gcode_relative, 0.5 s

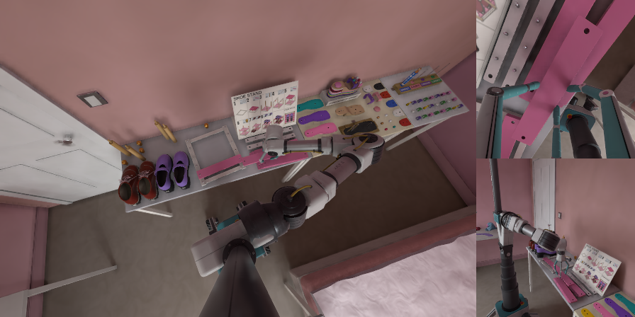R 341 -374 70, 0 0 -100, -99 16 0, 58, tips 0 -44 200, 25 17 199, -26 18 199. Base. Camera 35 -36 1147, 32 -15 -93, -44 -90 -1

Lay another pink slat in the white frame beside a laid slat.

G91 G1 X55.4 Y108.7 Z-1.2 A-0.2 B-0.3 C2.7 S43.1
M100 (thumb) 0.0 -1.0 0.5
M100 (index) 0.5 1.1 0.0
M100 (middle) -0.1 1.0 0.0
